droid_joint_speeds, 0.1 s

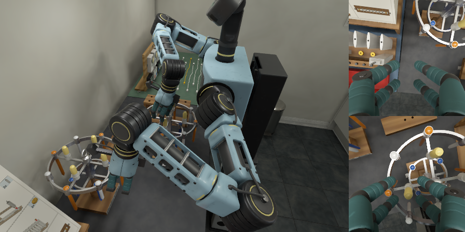R joints 113 -1 -92 115 -80 85 41, 270 74 314, 20 -5 -98, -26 -97 0, 34, tips 19 -25 131, 19 25 131, -19 23 131, -19 -22 131. L joints 121 116 -94 133 -88 106 -67, 300 440 351, 20 1 -98, 10 -100 1, 23, tips 18 19 131, 19 -19 131, -19 -19 131, -19 20 131. Torso joints 750. Base. Camera 123 759 854, 10 -78 -61, -99 -17 4

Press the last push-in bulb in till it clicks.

[0.00, 0.00, 0.00, 0.00, 0.00, 0.00, 0.00, 0.71, 0.000, 0.000, 0.000, 0.000, 0.000, 0.000, 0.000, 0.000, 0.000, 0.000, 0.000, 0.000, 0.00, 0.00, 0.00, 0.00, 0.00, 0.00, 0.00, 0.79, 0.000, 0.000, 0.000, 0.000, 0.000, 0.000, 0.000, 0.000, 0.000, 0.000, 0.000, 0.000, 0.000, 0.000, 0.000, 0.00]
